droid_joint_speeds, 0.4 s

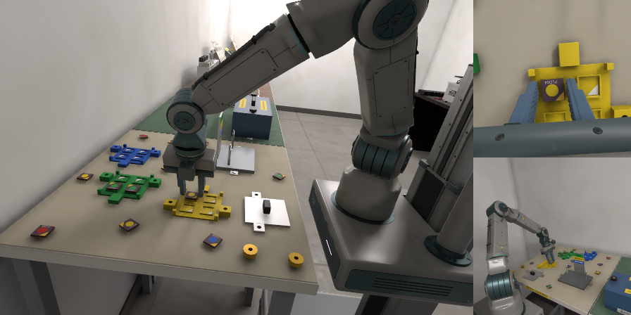R joints -53 35 -47 109 14 49 92, 514 83 25, 0 -26 -97, -100 1 0, 34. Torso joints 457. Camera 402 645 393, 2 -90 -43, -99 -7 10

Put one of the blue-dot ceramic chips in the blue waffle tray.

[0.00, -0.02, -0.01, 0.00, -0.01, 0.02, -0.01, 0.62, 0.000]
